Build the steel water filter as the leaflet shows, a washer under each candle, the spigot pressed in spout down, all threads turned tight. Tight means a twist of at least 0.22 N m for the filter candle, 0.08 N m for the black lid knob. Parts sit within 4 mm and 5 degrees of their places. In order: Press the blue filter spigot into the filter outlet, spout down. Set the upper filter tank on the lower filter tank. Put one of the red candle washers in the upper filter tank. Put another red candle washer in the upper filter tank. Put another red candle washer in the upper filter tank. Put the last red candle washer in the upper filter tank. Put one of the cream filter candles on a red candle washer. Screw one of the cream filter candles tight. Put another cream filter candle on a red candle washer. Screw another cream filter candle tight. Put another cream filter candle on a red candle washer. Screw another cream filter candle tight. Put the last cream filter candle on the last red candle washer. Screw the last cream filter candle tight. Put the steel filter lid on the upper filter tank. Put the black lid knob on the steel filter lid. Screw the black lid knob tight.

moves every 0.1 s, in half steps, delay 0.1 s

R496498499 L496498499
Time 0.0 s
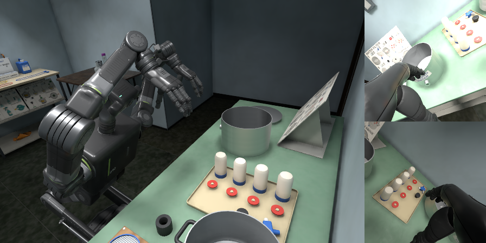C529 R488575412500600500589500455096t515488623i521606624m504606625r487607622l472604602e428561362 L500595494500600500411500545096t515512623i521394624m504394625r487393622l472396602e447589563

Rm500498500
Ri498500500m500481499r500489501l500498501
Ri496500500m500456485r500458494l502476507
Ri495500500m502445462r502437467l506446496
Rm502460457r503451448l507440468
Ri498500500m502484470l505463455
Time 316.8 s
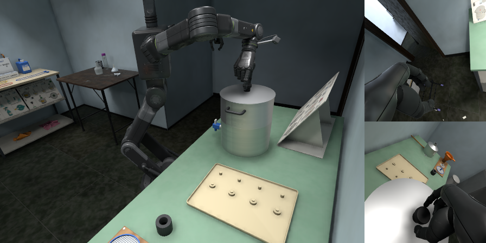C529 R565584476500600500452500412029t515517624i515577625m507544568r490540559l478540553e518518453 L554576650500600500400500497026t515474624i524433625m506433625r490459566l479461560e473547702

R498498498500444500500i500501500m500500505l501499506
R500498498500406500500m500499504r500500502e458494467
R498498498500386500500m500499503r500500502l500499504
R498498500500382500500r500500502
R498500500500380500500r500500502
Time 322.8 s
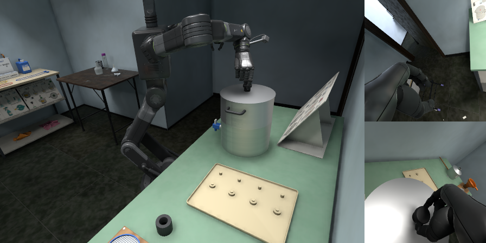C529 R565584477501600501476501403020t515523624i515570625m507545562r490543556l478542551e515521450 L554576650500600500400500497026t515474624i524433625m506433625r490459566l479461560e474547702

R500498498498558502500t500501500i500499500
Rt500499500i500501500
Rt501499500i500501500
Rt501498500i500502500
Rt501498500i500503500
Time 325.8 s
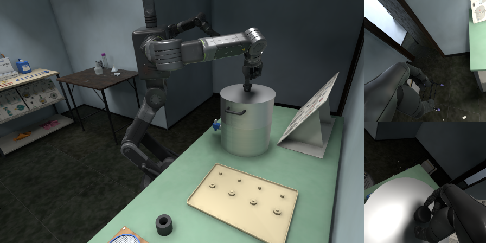C529 R566584476500600500509500600030t515516624i515578625m506543574r490540566l479539559e493535433 L554576650500600500400500497026t515474624i524433625m506433625r490459566l479461560e474547702

R499498504500380500500e601476552
R500498502498380500500
R500498502498380500500e588474562
R498500502498380502500
R498498500498382502500t500502500i500499500e559484554
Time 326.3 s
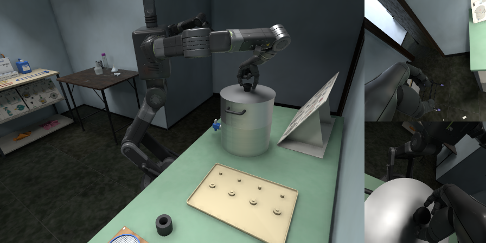C529 R566584477500600501419500559030t515516624i515578625m506543574r490540566l479539559e515530446 L554576650500600500400500497026t515474624i524433625m506433625r490459566l479461560e474547702

R496498497498412502500t500505500i500495500
R498498498498452500500
R498498498498480500500t500504500i500495500
Rt500504500i500496500
Ri500496500
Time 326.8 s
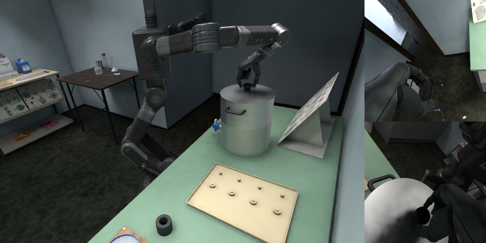C529 R566584477500600500402500519022t515520624i515572625m506543574r490540566l479539559e520529451 L554576650500600500400500497026t515474624i524433625m506433625r490459566l479461560e474547702

Rt500499500i500496500
Rt500502500i500498500
R498500500498518500500t501508499i501494499m500500498r500500498l500500499
R498500498500560498500t501513498i502489498m500500497r500500497l500500497e477500478
R499500496500598498500t501513497i501488497m500500497l501500497
R499500496500618500500t501514497i501487497m500500497r500500497
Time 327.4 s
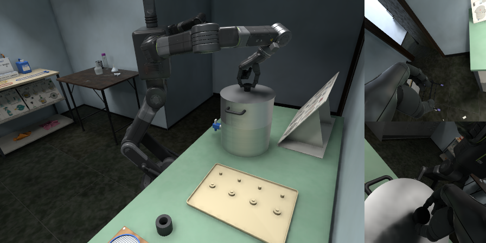C529 R566584477500600500410500544020t514522624i515570625m506543572r491540564l479539557e516530448 L555576650500600500400500497026t515474624i524433625m506433625r490459566l479461560e474547702

R499500496500622500500t502514497m500500497r500500497l501501498e424514442
R499498496500622500500m500500497l500500498
R497498495502624498500m500500497r499500497l500500498
R497500495502622498500t503513497m500500497l500500498e395518447
R496500497500618498500m500500497r500501497l500501498
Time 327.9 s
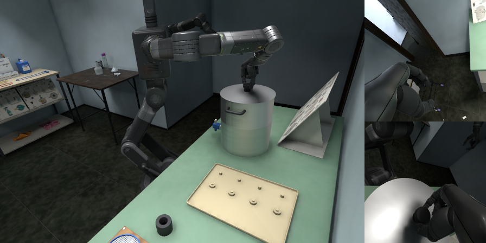C529 R566584476500600499493501600019t514523624i515570625m507543567r490540560l479540554e495534434 L554576650500600500400500497026t515474624i524433625m506433625r490459566l479461560e473547702

R498498500500614500500
R498498500500610498500m500501498r500501498l500501498
R498500500500602498500
R496500499500596498500
R496498501500594498500m500501499r500501499l500501499
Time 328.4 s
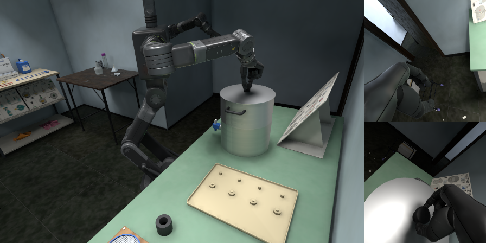C529 R566584476499600500576501565019t515523624i514570625m507544564r490541557l478541551e477541428 L554576650500600500400500497026t515474624i524433625m506433625r490459566l479461560e474547702

R496500501500594500500
R498500502500594500500
R498500502498598500500
R498500502498602500500
R498500502498608500500
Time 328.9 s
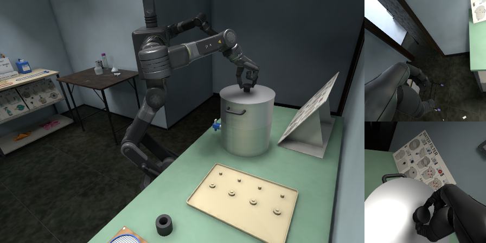C529 R565584476500600501599500489020t515523624i514571625m507545563r490542556l478542551e481539429 L554576650500600500400500497026t515474624i524433625m506433625r490459566l479461560e474547702

R498500502498614500500e596444535
R497500504498620502500
R497498504498622502500e610436559
R499500504498622502500
R500498502498622502500t500512498r499501500e591466565
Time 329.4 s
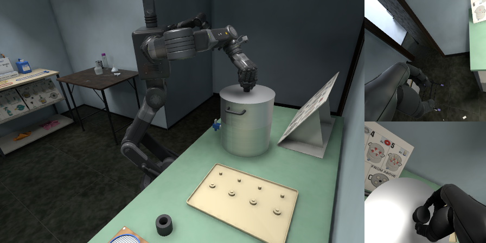C529 R565584476500600501545501411020t516523624i514570625m507545563r490542556l478542551e505526440 L554576650500600500400500497026t515474624i524433625m506433625r490459566l479461560e474547702

R500500502500622502500e578462569
R500500502500620502500e563458566
R500498502498596502500t500506499i501493499e544464553
R500498502498554502500t501500500i500500501r501500500
Rt501499500i500501500
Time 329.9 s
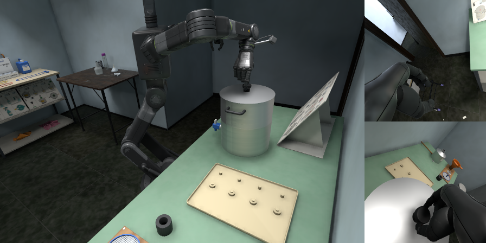C529 R565584477500600500454500411020t515523624i514571625m507545563r490543556l478542551e518518453 L554576650500600500400500497026t515474624i524433625m506433625r490459566l479461560e474547702

Rt501498500i500501500
Rt500498500i500501499
Rt500497500i500502500
Rt500495500i500505500m500499504r500498503l500498503
Rm500500506r500497504
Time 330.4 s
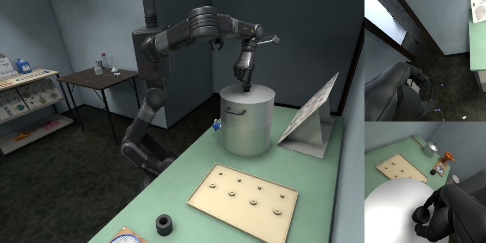C529 R565584477500600500452500412025t515520624i514574625m507545563r491543556l478542551e519518453 L554576650500600500400500497026t515474624i524433625m506433625r490459566l479461560e474547702

Ri501503500m500500506r499499506l501498506
Rm500500506r499500504l500500504
R498498498500476498500m500499505r500500502l500500502
R498500498500432498500r500500502l500500502e471492477
R498498498500396500500m500499502r500500502
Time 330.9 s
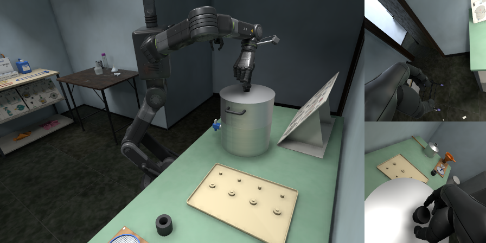C529 R565584477500600500462500407030t515516624i515578626m507544573r490540563l478540557e516518451 L554576650500600500400500497026t515474624i524433625m506433625r490459566l479461560e474547702

R496498497500384500500r500500502
R497498495500382500500r500500502l501500501e423520438
R498500498502382500500e410544429
R500500498500380500500l500500501e402572428
R500500498500380498500
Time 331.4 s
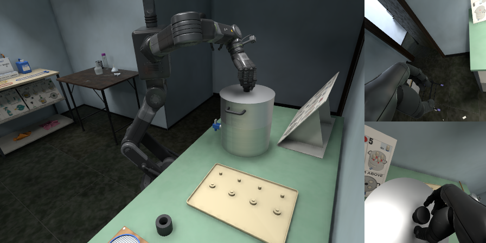C529 R565584477499600501557501418030t515516624i515578626m507543574r490540566l479540559e497526436 L554576650500600500400500497026t515474624i524433625m506433625r490459566l479461560e473547702

R501498496500384498500
R500498498500390498500
R500498498500396500500
R502498498502400500500
R504500499502402500500
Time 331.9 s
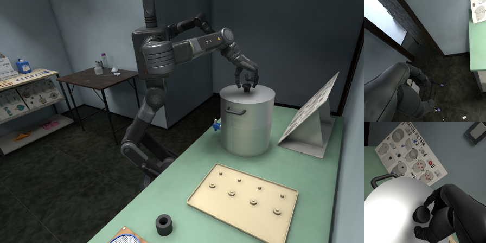C529 R565584476499600499600501501030t515516624i515578626m507543574r490540566l478540559e477540428 L554576650500600500400500497026t515474624i524433625m506433625r490459566l479461560e473547702

R504500501502404498500
R502498500502406500500
R502498500502404500500
R502498500502398500500
R504498501502392500500
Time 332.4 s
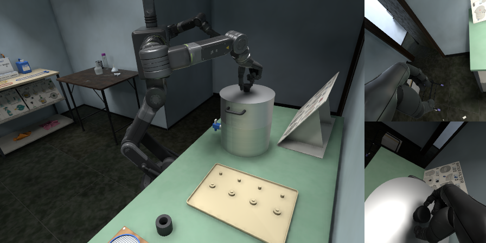C529 R565584476499600500567501574030t515516624i515578626m507543574r490540566l478540559e481539429 L554576650500600500400500497026t515474624i524433625m506433625r490459566l479461560e473547702

R504498503500386500500
R502498502500382500500
R500500502500380500500e600472546
R500500502500380500500
R500498502500380500500e594476559
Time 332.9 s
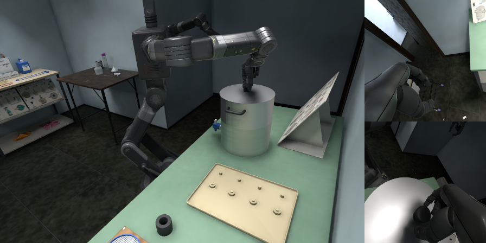C529 R565584476500600500474500597030t515516624i515578626m507543574r490540566l478540559e504533438 L554576650500600500400500497026t515474624i524433625m506433625r490459566l479461560e474547702

R500498502500380502500
R498498502498380502500e570484557
R498500502498386500500t500503500i500497500
R498498500498420500500t500505500i500495500
R498498498498458502500i500495500e514494516
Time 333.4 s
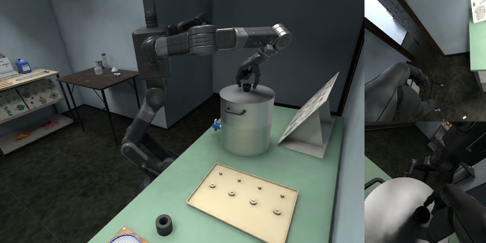C529 R566584477500600501405500531028t515517624i515576626m507543574r490540566l478540559e519530450 L554576650500600500400500497026t515474624i524433625m506433625r490459566l479461560e474547702

R497498495498484500500t500504500i500494500
Rt500504500i500494500
R498500498i500499500
Rt500501500i500497499
Rt500506499i501492498m500500499r500500499l501500499
Rt501510498i502486497m500500497r500500497l501500497
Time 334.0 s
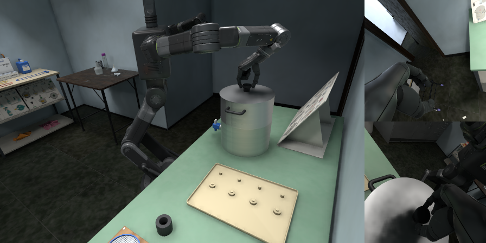C529 R565584477500600500402500520020t515522624i515571625m507543574r490540566l478540559e520529451 L554576650500600500400500497026t515474624i524433625m506433625r490459566l479461560e474547702

Rt501512497i502485497
R498498498500508500500t501512497m500500497r500500497l501500497
R500498498500546500500m500500497r500500497
R500500498500588500500m500500497l500500498e464504468
R500500498500614500500m500500497r500500497l500500498
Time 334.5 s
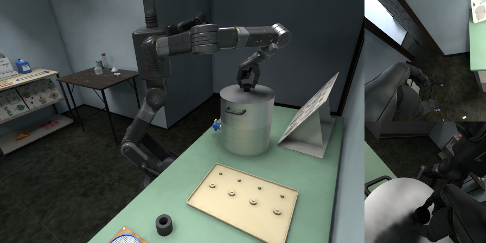C529 R566584477500600500412500547019t515522624i515570625m507543569r490540561l479540555e517530448 L554576650500600500400500497026t515474624i524433625m506433625r490459566l479461560e474547702

R498498498500622500500
R498498498500622500500m500500497r500501497l500501498e414514440
R498498498500622500500
R498498498500622498500t502513498i501487497m500500497l500501498
R498500498500620498500m500501498r499501498e394522453
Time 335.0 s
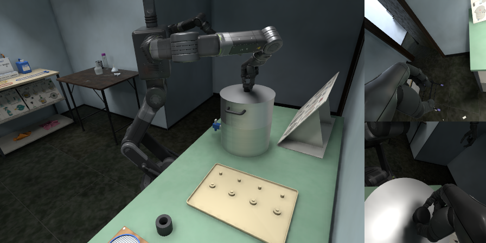C529 R566584477499600499497501600019t514522624i515570625m507543565r490541557l479541552e497534434 L554576650500600500400500497026t515474624i524433625m506433625r490459566l479461560e473547702

R498498498500614498500
R498498500500610498500
R500500500500604498500m500501499r500502499l500501500
R500500500500598498500
R500500500500594498500
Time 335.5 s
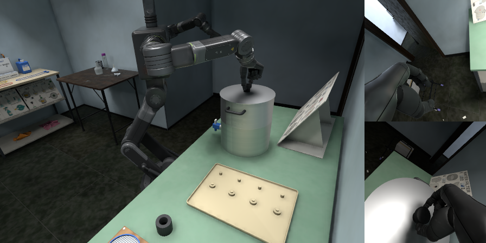C529 R566584476499600500578501562020t514522624i515570625m507545563r490543556l478542551e478540428 L554576650500600500400500497026t515474624i524433625m506433625r490459566l479461560e473547702

R500500502500592498500
R498500502498592500500
R498500502498594500500
R500500500498600500500
R500500500498602500500
